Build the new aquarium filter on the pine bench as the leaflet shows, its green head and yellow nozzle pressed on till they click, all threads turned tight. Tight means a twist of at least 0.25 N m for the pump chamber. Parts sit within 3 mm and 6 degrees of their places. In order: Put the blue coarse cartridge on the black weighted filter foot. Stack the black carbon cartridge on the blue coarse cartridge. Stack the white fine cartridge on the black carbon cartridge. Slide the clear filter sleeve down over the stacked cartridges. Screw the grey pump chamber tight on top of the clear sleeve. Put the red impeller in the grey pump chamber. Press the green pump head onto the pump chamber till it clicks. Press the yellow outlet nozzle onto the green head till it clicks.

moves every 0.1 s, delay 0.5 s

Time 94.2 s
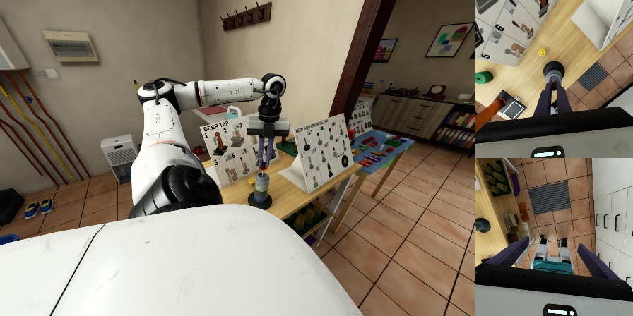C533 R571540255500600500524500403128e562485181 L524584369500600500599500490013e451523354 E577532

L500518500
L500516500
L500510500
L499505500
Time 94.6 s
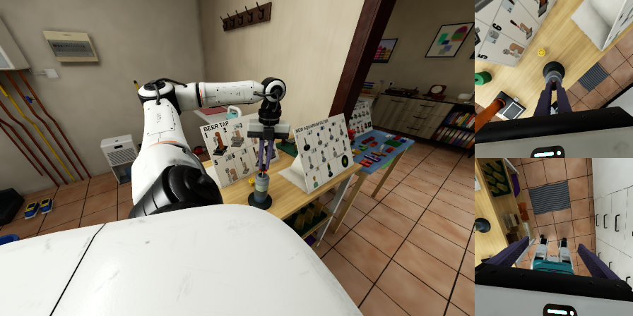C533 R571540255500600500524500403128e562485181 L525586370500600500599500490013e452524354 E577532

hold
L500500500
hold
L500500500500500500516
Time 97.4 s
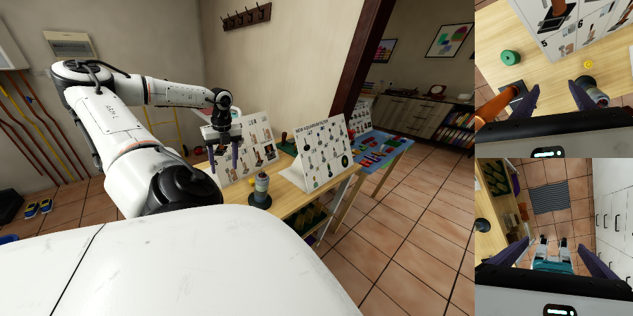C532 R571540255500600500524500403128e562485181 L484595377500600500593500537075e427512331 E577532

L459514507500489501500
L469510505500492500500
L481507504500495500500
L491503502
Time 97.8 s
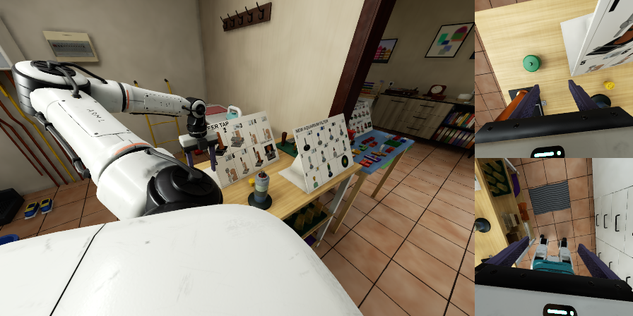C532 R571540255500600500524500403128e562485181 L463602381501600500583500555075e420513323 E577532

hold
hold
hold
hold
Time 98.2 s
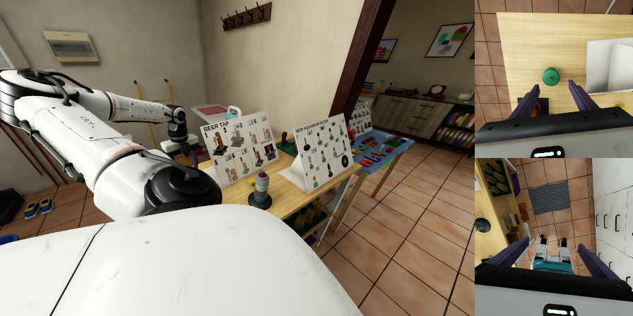C533 R571540255500600500524500403128e562485181 L445608384501600500573500568075e417516319 E577532

hold
hold
L500508500
L500517500
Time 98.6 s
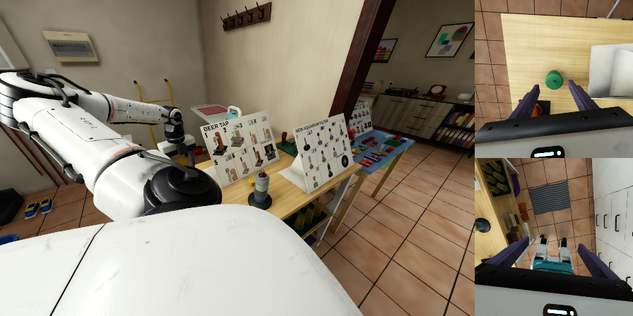C533 R571540255500600500524500403128e562485181 L443609385500600500572500569075e416517319 E577532

L500527500
L500533501
L500529500
L501520500
L500510500
Le499504500
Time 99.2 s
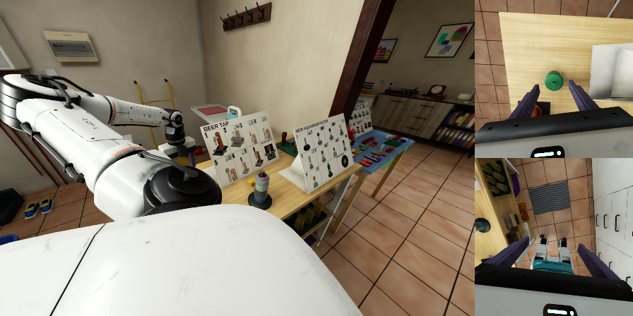C532 R571540255500600500524500403128e562485181 L443613385500600500572500569075e416518320 E577532

hold
L500500500500500500460
L500500500500500500460
L500500500500500500460
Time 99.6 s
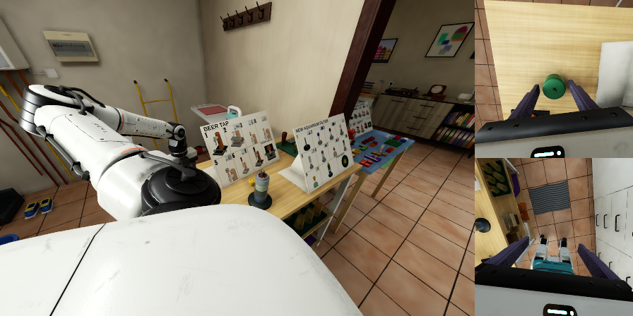C533 R571540255500600500524500403128e562485181 L443625385500600500572500569075e417522323 E577532

hold
L500500500500500500460
L500500500500500500460
L500500500500500500490
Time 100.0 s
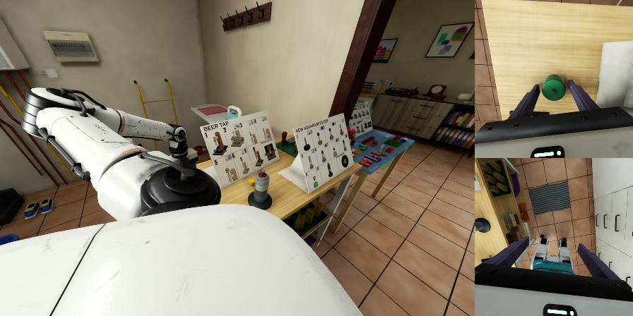C533 R571540255500600500524500403128e562485181 L443625385500600500572500569075e417523323 E577532

L500500500500500500490
L500500500500500500490
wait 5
L500493500
L501485500
L505473499
L511462497
L521460495
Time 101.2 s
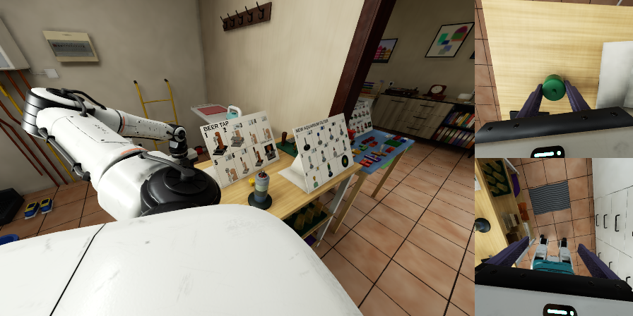C533 R571540255500600500524500403128e562485181 L443626385500600500572500569055e417523323 E577532

L533464494e505486499
L541471493e508488505
L546478492e510490510
L548481491e512492513
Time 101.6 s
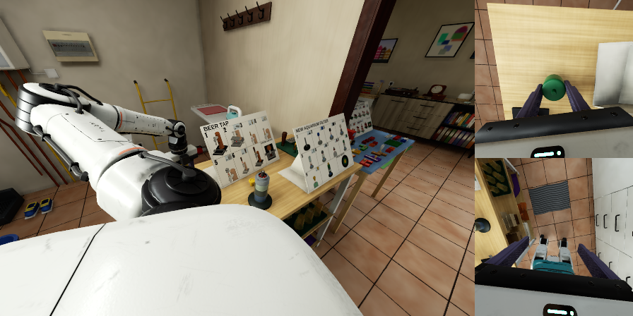C533 R571540255500600500524500403128e562485181 L444619384500600500572500569055e417520322 E577532

L549482491e513494515
L548482491
L548482491
L548482491
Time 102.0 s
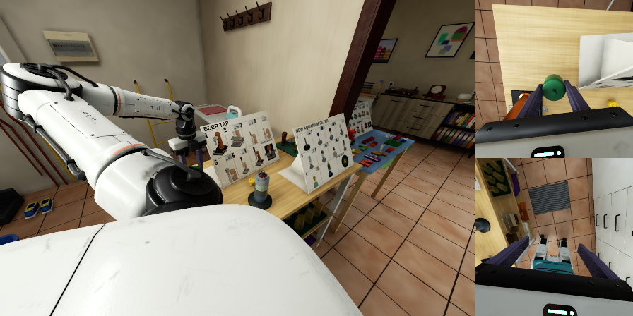C533 R571540255500600500524500403128e562485181 L457603382500600500572500569055e419513321 E577532

L548481490
L549481490
L549482491
L548482492
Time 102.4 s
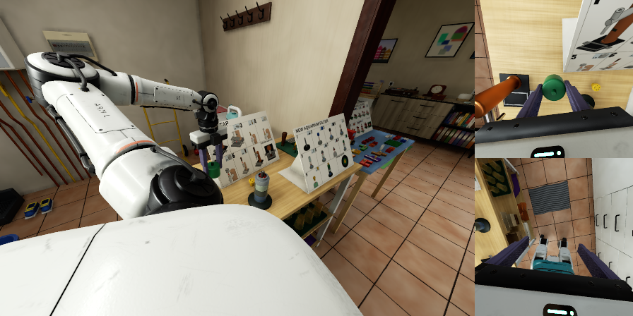C533 R571540255500600500524500403128e562485181 L475596379500600500572500569055e425510328 E577532

L546483492
L540488492
L532494494
L520503497
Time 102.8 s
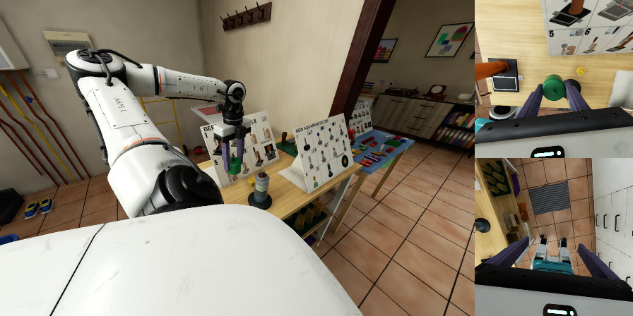C533 R571540255500600500524500403128e562485181 L499587374500600500572500569055e435509337 E577532

L509509499
L502507500
L500502500
hold
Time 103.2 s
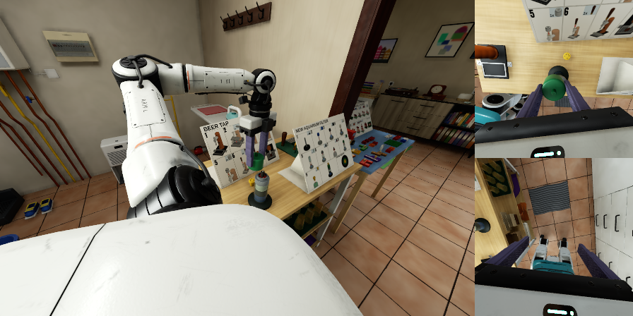C533 R571540255500600500524500403128e562485181 L517581371500600500572500569055e448512348 E577532

hold
hold
hold
hold
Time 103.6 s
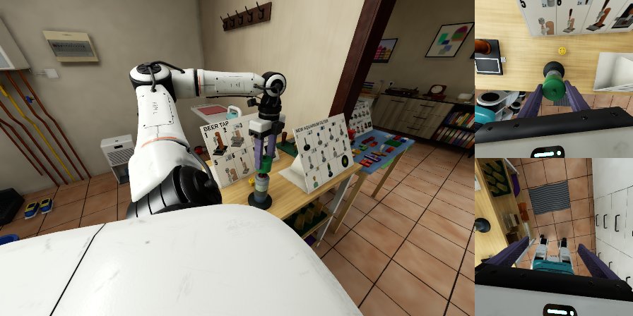C533 R571540255500600500524500403128e562485181 L524583370500600500572500569055e452514351 E577532

L500506500
L499513500
L499516500
L500515500
L500513500
L500511500
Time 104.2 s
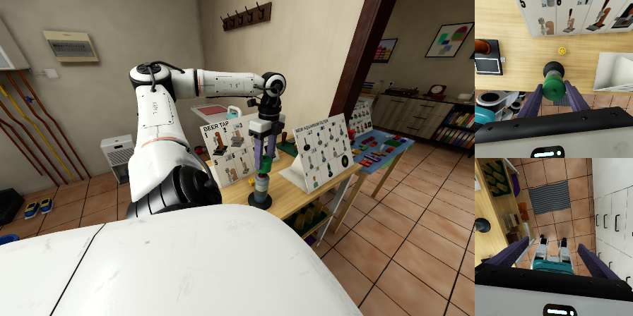C533 R571540255500600500524500403128e562485181 L524583370500600500572500569055e452514351 E577532

L500511500
L499513500
L499512500
hold
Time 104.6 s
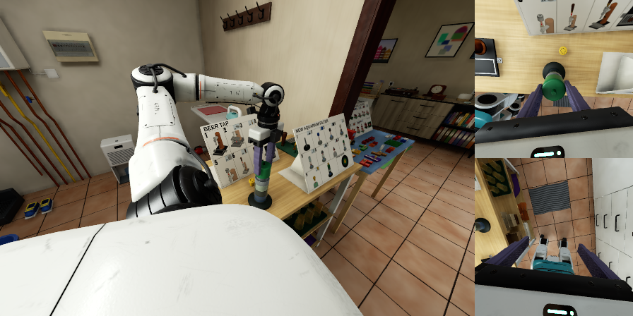C533 R571540255500600500524500403128e562485181 L524590370500600500572500569055e452515351 E577532

L499503500
L499499500
L499498500
hold
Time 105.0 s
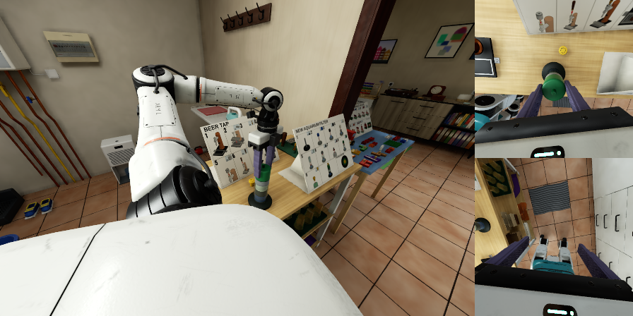C532 R571540255500600500524500403128e562485182 L525592370501600500572499569055e452515352 E577532

hold
L500498500500500501516
hold
hold
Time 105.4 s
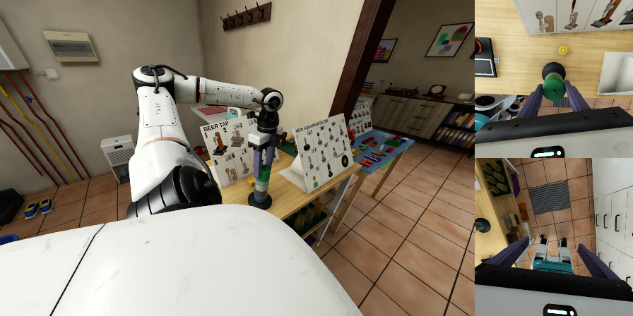C533 R571540255500600500524500403128e562485181 L524593370500600500572500569055e452515351 E577532

hold
L500501500
hold
hold
hold
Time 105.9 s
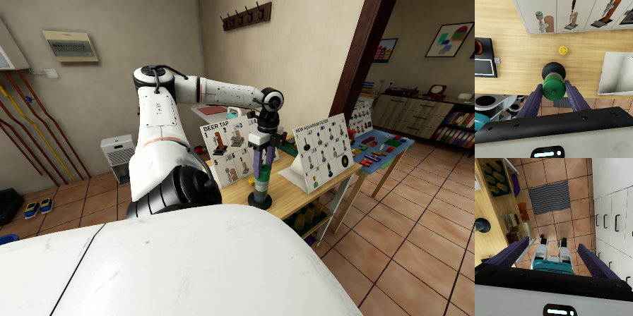C533 R571540255500600500524500403128e562485181 L524593370500600500572500569066e452516352 E577532

L500493500
L500484501
L498472505
L496467512500500500479e498500499
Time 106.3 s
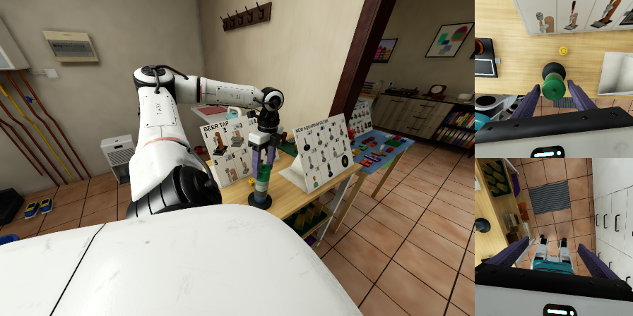C533 R571540255500600500524500403128e562485181 L524593370500600500572500569071e452516352 E577532

L493480526
L491500537
L489520541
L489534539
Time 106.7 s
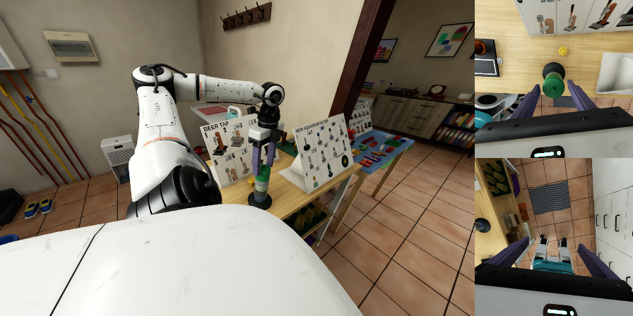C533 R571540255500600500524500403128e562485181 L524588370500600500572500569071e452515351 E577532

L492544530
L495551520
L497553511
L499549504
